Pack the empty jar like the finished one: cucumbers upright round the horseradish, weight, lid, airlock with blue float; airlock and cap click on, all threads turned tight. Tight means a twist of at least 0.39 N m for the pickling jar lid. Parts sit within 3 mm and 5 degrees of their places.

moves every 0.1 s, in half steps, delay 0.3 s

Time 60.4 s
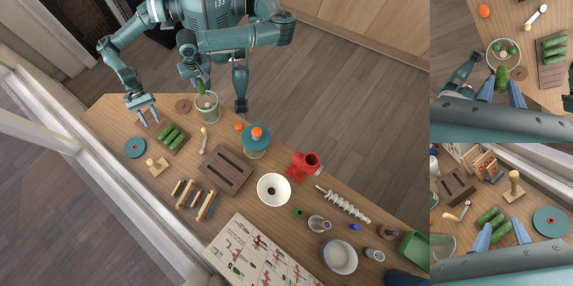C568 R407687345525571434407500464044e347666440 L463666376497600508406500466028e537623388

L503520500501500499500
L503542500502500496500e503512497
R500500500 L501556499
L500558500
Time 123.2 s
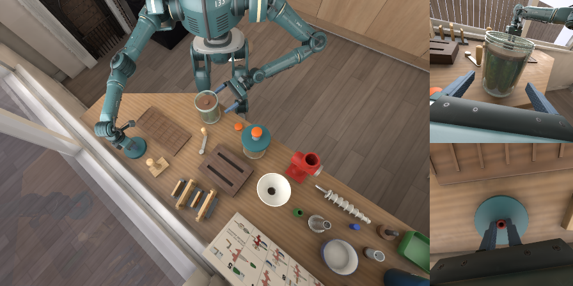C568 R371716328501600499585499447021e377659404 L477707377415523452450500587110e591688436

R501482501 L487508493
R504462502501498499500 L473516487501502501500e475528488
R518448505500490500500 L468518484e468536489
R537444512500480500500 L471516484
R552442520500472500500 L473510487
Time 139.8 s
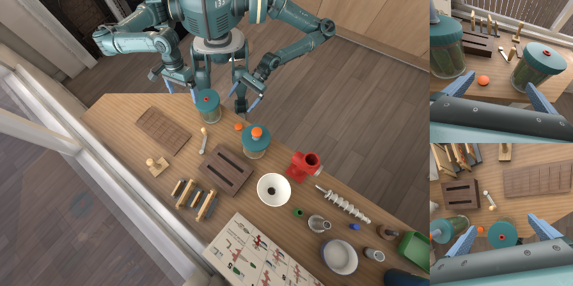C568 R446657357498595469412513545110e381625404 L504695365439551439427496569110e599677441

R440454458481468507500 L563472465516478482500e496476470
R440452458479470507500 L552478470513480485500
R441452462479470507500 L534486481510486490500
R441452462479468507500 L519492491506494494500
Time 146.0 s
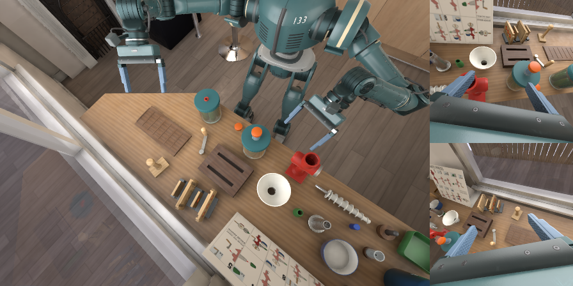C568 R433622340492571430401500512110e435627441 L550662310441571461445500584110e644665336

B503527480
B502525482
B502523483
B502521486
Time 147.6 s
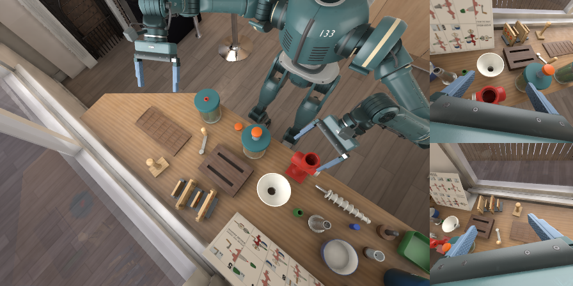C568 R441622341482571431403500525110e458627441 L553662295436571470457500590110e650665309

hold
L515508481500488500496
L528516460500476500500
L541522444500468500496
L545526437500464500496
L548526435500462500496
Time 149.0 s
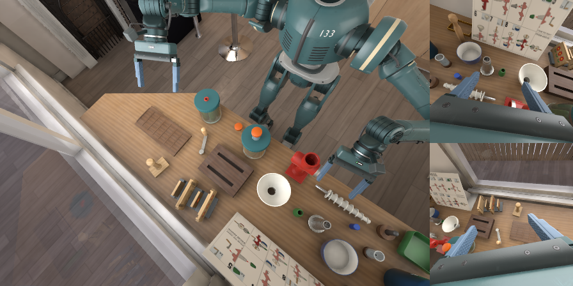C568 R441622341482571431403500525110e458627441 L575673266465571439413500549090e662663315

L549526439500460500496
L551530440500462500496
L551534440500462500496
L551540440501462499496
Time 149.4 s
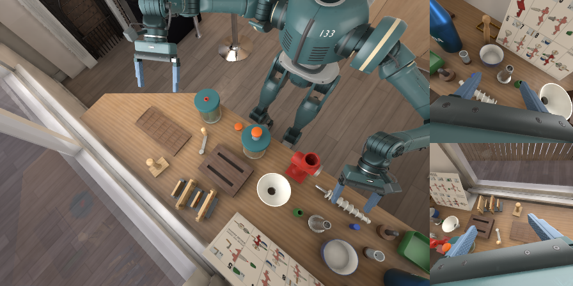C568 R441622341482571431403500525110e458627441 L586679252484571432403499522082e661665315

L551542440501462499496
L549548442500462500496
L551552443500462500496
L549556445500462500496
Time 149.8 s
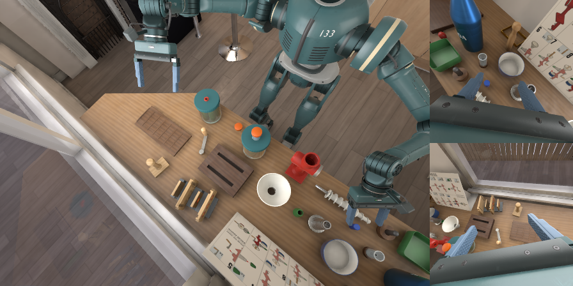C568 R441622341482571431403500525110e458627441 L597686239504572431400500494074e657669313

L547556444500464500496
L536546457500470500496e468506489
L526532469499478499496e479494490
L515514483499488499496e490490493
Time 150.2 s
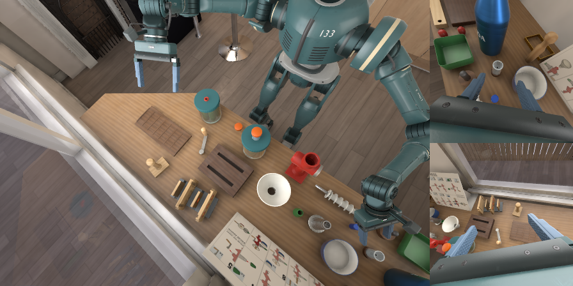C568 R441622341482571431403500525110e458627441 L608698227523572435406500466066e649673311

L504504496500496500496e496500498
L500500500500500500496e501500501
L499500501500502500496e501502501
L500498500500500500496e500500500
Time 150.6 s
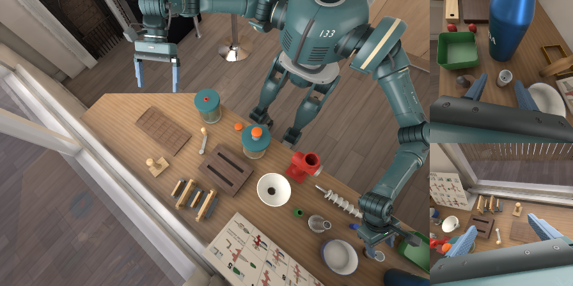C568 R441622341482571431403500525110e458627441 L613704221532572439411500454058e646672310

L500500500500500500496
L500502500500500500496
L500500500500500500496
L500502497500500500497
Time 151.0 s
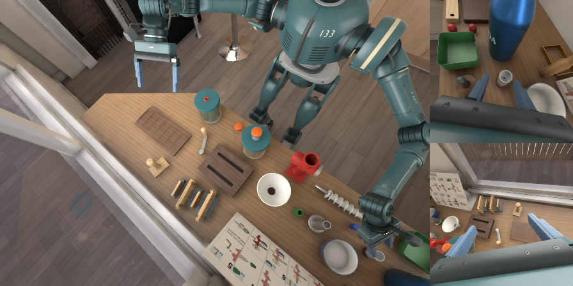C568 R441622341482571431403500525110e458627441 L613704221532572439411500454050e646672310

L497516486e492498497
L495532474e482496493
L498538472e483490491
L502536476499500501496e487492493
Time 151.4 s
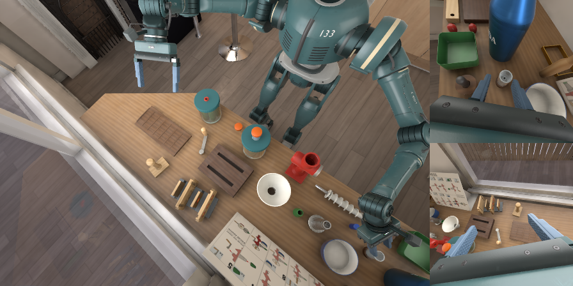C568 R441622341482571431403500525110e458627441 L613704221532572438411500454045e645672309

L509532480
L509528483
L506518489
hold
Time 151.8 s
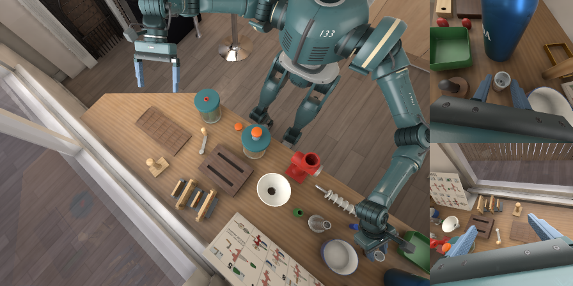C568 R441622341482571431403500525110e458627441 L613712215532572438411500454041e642671308

hold
L499498501500500500496
hold
L500500500500500500496
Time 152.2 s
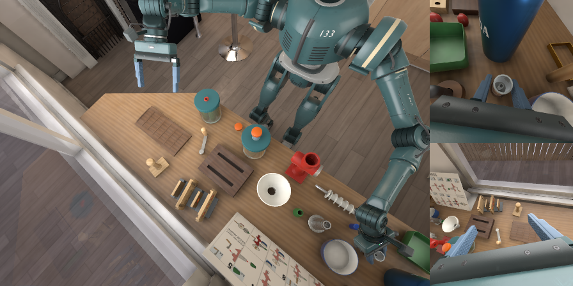C568 R441622341482571431403500525110e458627441 L614715213532572438411500454041e641672308

L500500500500500500496
L500500500500500500496
L500500500500500500496
hold
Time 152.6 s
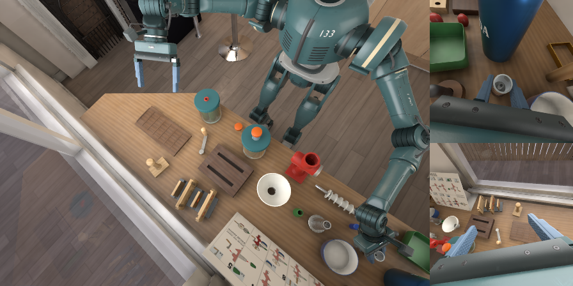C568 R441622341482571431403500525110e458627441 L614715213532572438411500454033e641672308

L500500500500500500496
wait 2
R487500512 L500480500
R471500525 L499458501
R452500540 L493442507500504500500
R441500551 L483440517500508500500
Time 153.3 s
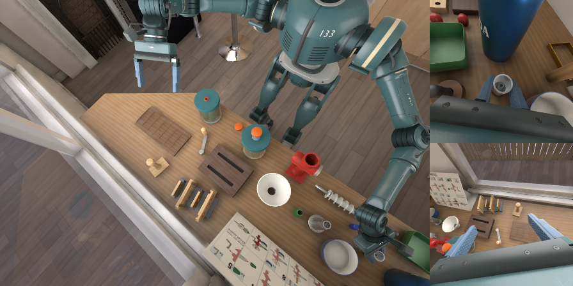C568 R441622341482571431403500525110e457627442 L614715214532572438411500454032e641671308

R435500557 L464438535500516500500
R432500559 L444436551500522500500
R435502557 L435436559500526500500
R442502550 L431436561500526500500
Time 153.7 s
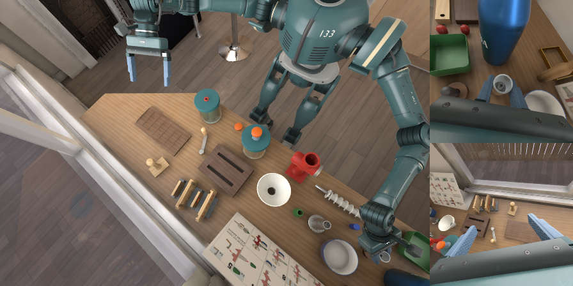C568 R430622350482571431403500525110e457629448 L611703216529572437409500458032e645668308

R455500537 L431436561503526500500
R468498525 L432436562503528500500
R484498512 L431434563500528500500
R496500504 L431436563500528500500
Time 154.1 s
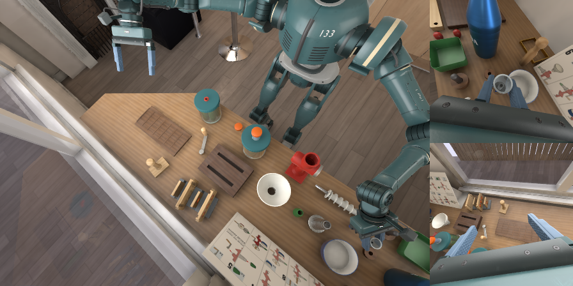C568 R417622361483571431403500525110e456630452 L597689229517572432403500476032e648665308

L429436562500528500500
L431436563500526500500
L428440566500526500500
L425448569500528500500
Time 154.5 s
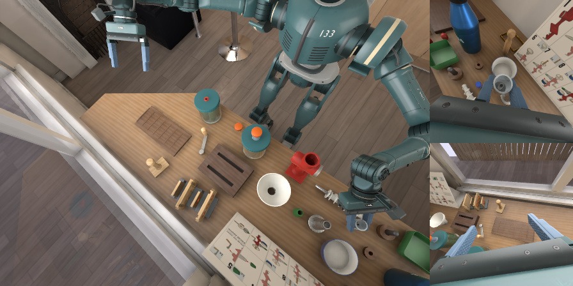C568 R414622364483571431403500525110e456629452 L582675242503572431400500496032e645662306

L422458572500528500500
L419468575500528500500e458480488
L419482577500528500500e459474489
L418490579501528501500e454486492
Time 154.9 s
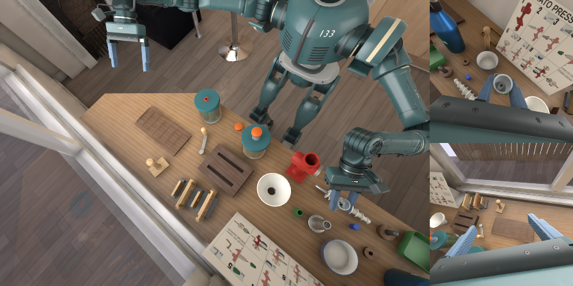C568 R414622364482571431403500525110e456629452 L566663257489572431401500516032e636660303

L416498580503528500500e449482493
L416500580500526500500e448482495
L416500580500526500500e439490497
L416500580500528500500
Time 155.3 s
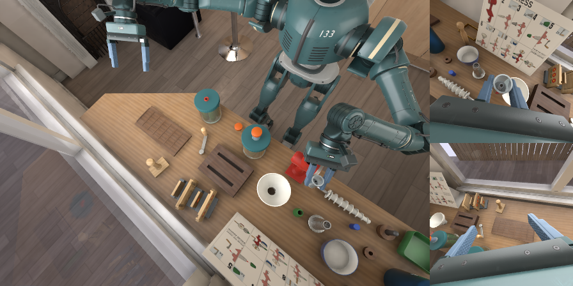C568 R414622364482571431403500525110e456629452 L549659274474572435407500536032e626655301

L416500580501526501500
L418500582501526501500
L419500580500526500500
L418500582500528500500
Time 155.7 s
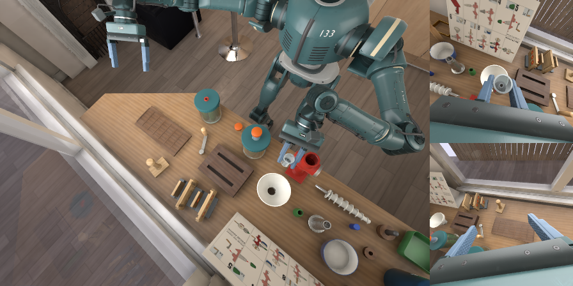C568 R414622364482571431403500525110e456629452 L531659291463572441416500554032e612654302

L418500582500528500500
L418500582500526500500
L418500582500526500500
L418500582500528500500
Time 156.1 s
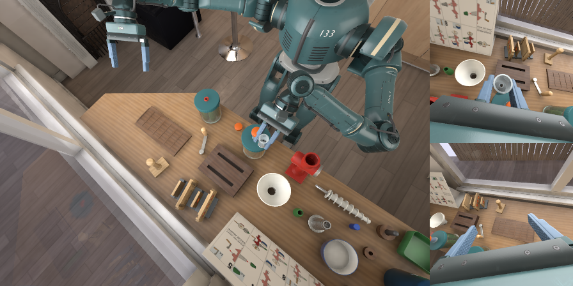C568 R414622364482571431403500525110e456629452 L513659308452572450428500569032e596653305

L419500583501528501500
L419498583500526503500
L420498582500526503500
L420500582500526500500
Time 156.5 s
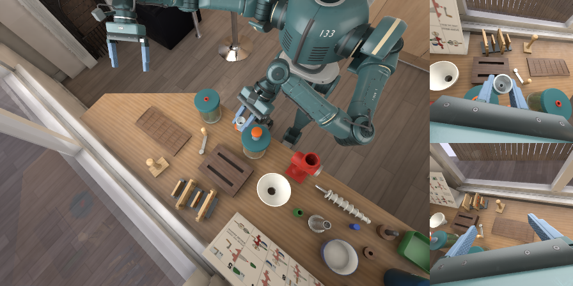C568 R414622364482571432403500525110e456629452 L495659326443572460443500582032e581651312

L420500582500528500500
L419500583500528500500
L420502584501528501500
L423506582500530503500
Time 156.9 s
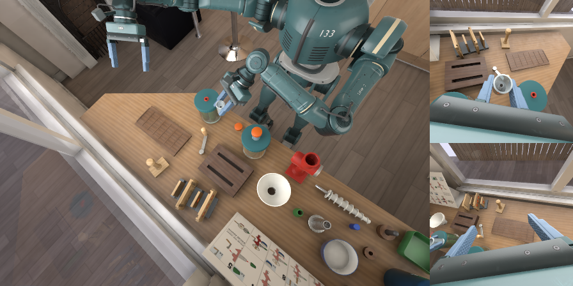C568 R414622364482571432403500525110e456629452 L478659343437572472460500592032e568649322

L436518566499534501500
L452532551500538500500
L470544535501538501500
L484552521501538501500
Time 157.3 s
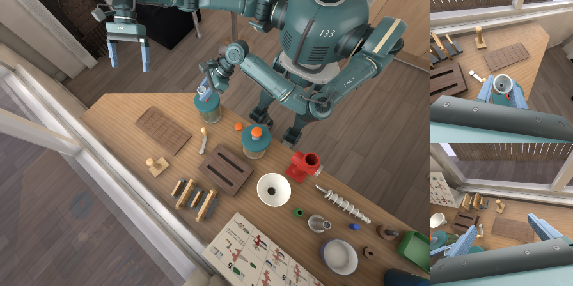C568 R414622364482571431403500525110e456629452 L461660361432572487481500598032e557648333

L494550511500534500500
L500540506500528500500
L501524501
L500508500500504500500
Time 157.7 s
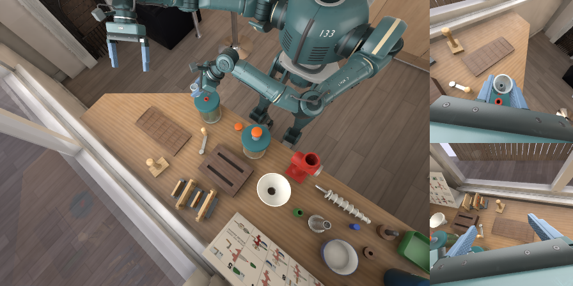C568 R414622364482571431403500525110e456629452 L455670368431572506509500600032e558655334

L500500500
hold
hold
L514504503
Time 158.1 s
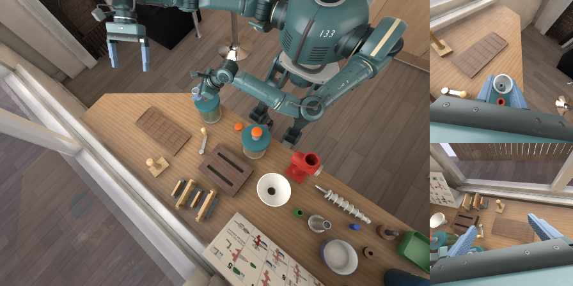C568 R414622364482571431403500525110e456629452 L455674369432572513518500598032e558657333

L530508508
L537514509
L534516509
L521518505
L508520503
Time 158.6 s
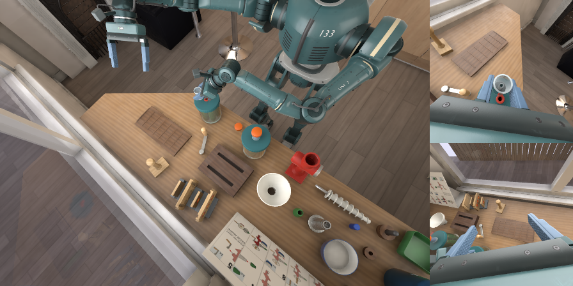C568 R414622364482571431403500525110e456629452 L459675370432572512518500598032e561659330

L501520501
L500516500
L500510500
hold
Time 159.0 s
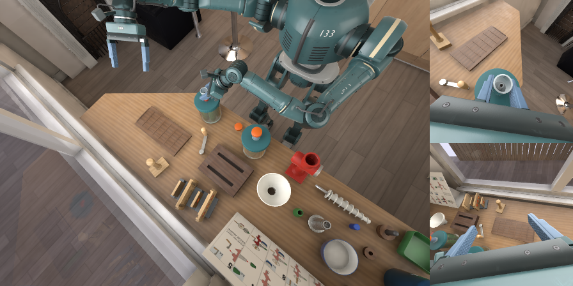C568 R414622364482571431403500525110e456629452 L463679371432572513518500598032e563662329

L500500500
hold
L500500500500500500490
L500504500
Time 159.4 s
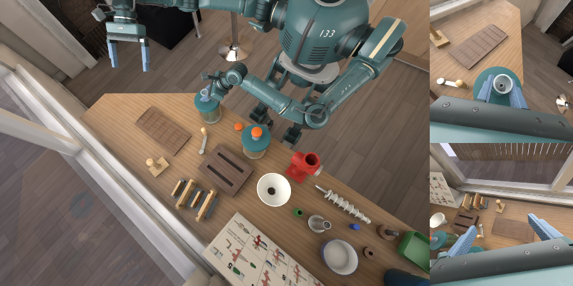C568 R414622364482571431403500525110e456629452 L463681371432572512518500598032e563662328

L500508500
L501512499
L500516500
L499522499
L499526499
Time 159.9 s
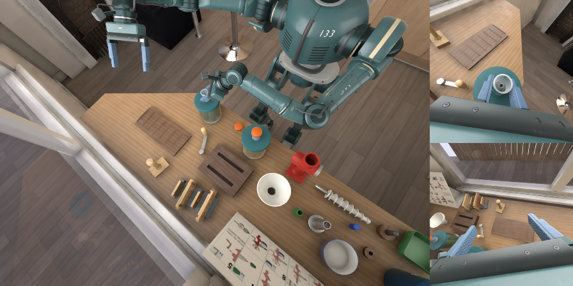C568 R414622364482571431403500525110e456629452 L463681371431572512518500598031e563663328

L499532499500500497500
L500534500
L500540500
L500544500
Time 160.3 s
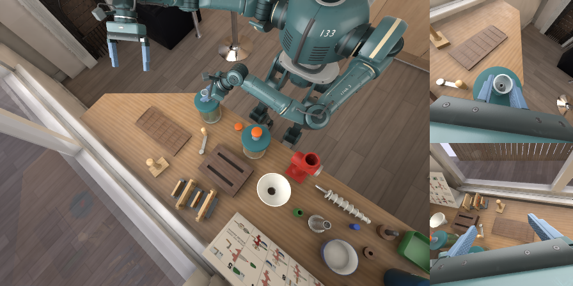C568 R415622364482571431403500525110e456629452 L463681371431571513518501598031e564663328

L497502500499500499500
L499502499499500496500
hold
hold
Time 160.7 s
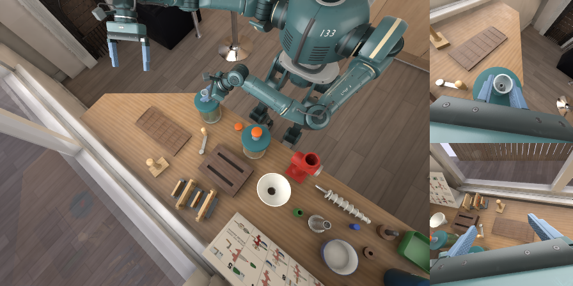C568 R415621364482571431403500525110e456630452 L463681371429570513518500598031e564664328

hold
hold
L501500499499500496500
L501498499
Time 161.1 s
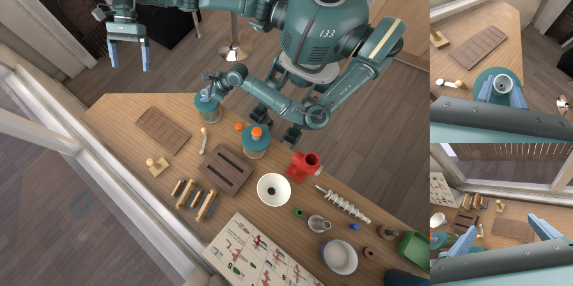C568 R414622364482571431403500525110e456629452 L463681371430571513518500598031e564663328

hold
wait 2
L501500499500500497511
hold
hold
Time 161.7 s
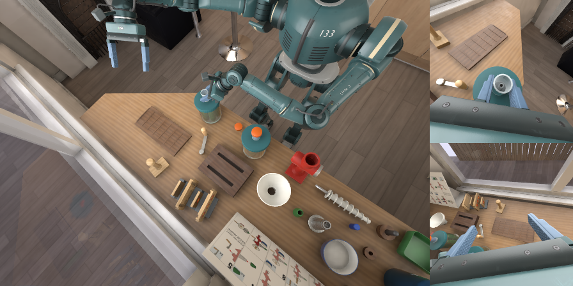C568 R414622364482571431403500525110e456629452 L463681371431571513518500598031e563663328

hold
hold
L503498500
L514484497
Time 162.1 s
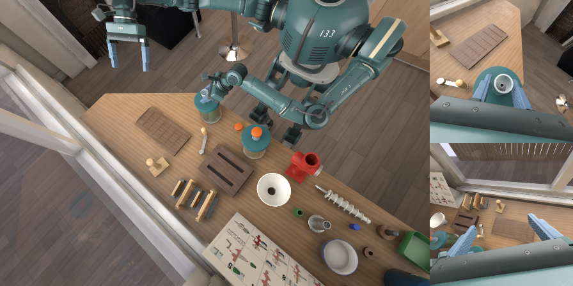C568 R414622364482571431403500525110e456629452 L463681370432572513518500598042e563663328

L528468495
L534450495500496500500
L534442492499488499500
L526436489500478500500
L522440479500470500500
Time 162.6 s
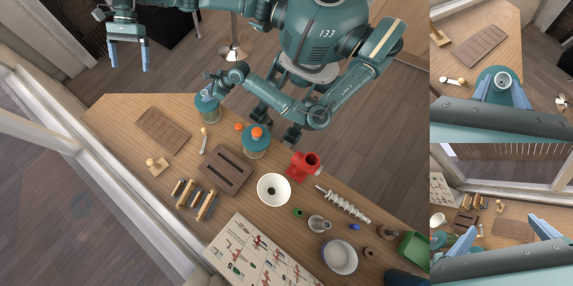C568 R414622364482571431403500525110e456629452 L467677370432572512518500598042e565660325

L541460458501472499500
L562482438501476499500
L575496425500480500500
L580500424500482500500
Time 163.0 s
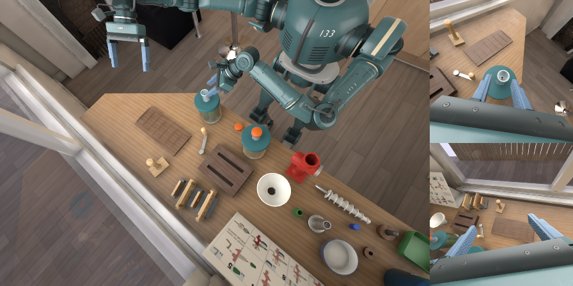C568 R414622364483571431403500525110e456629452 L473664366431572500501500600042e567653323

L581504425500484500500
L581504423500484497500
L581502423500484497500
L580504424500482500500
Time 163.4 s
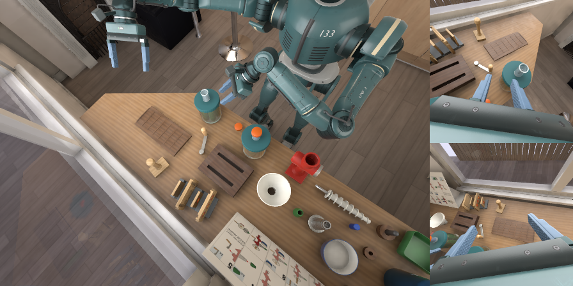C568 R414622364483571431403500525110e456629452 L489662351431572490486500599042e582655312

L581504425500482500500
L580502424499484499497
L580502424500484497500
L580500424501482499500
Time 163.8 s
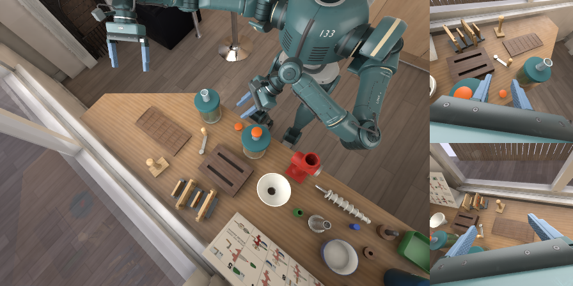C568 R414622364483571431403500525110e456629452 L506663335433572482473500596042e600657304

L581502425500482500500
L581502425500484500500
L581502423500484500500
L581500423499482499500
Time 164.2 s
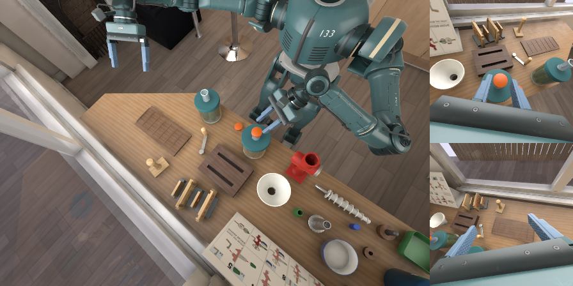C568 R414622364483571431403500525110e456629452 L524663318436573474461500592039e620658302

L581500425499482499500
L581502425500482500500
L581504425500482500500
L581508425501482499500
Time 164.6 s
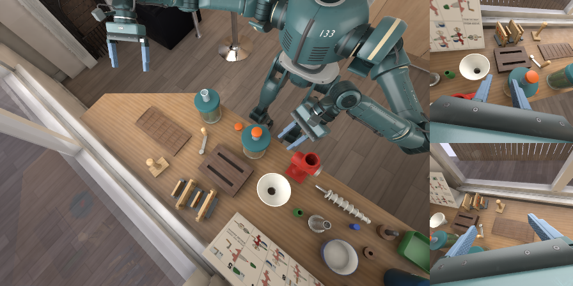C568 R414622364483571431403500525110e456629452 L541663302440572466450500587039e641658304

L578516425501482499500
L577526427500482500500
L575540431499482499500
L574548432499482499500
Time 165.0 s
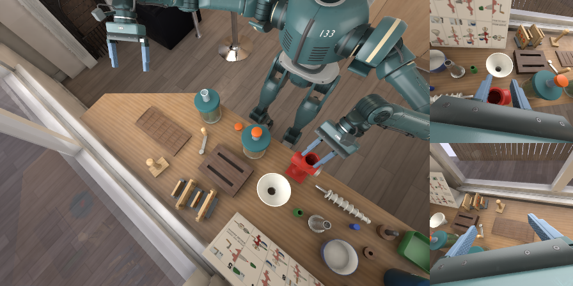C568 R414622364483571431403500525110e456629452 L559664286445573459439499579039e659655312

L569556437500482500500
L568560438500482500497
L566564439500482500500
L566564439500482500500
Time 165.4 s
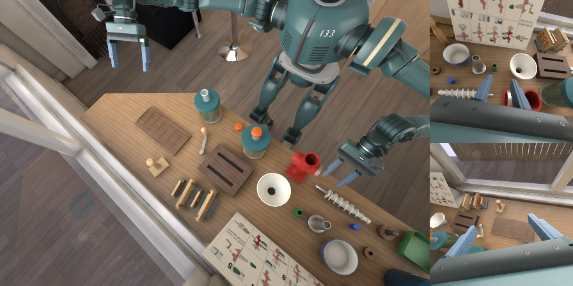C568 R414622364483571431403500525110e456629452 L575673271452573452429500571039e672650321

L566564439500482500500
L566562439500482500500
L564560442500484500500
L562556446500484500500
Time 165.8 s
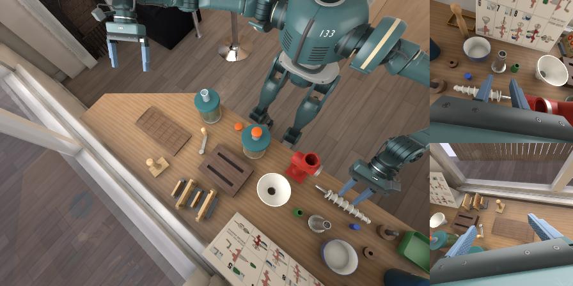C568 R414622364483571431403500525110e456629452 L589687258458573446421500561036e678646326

L549544459499488499500
L532530472499492499500
L514514486500496500500
hold
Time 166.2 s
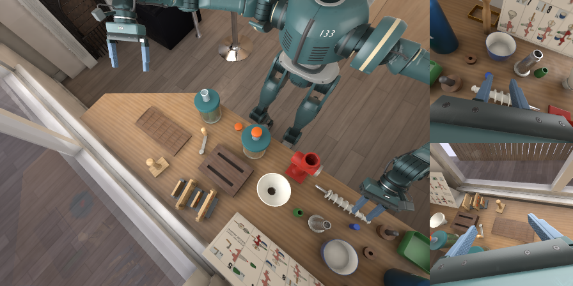C568 R414622364482571431403500525110e456629452 L603699246465573441414500551036e678646327

L500500500
hold
hold
L495516491500498500500
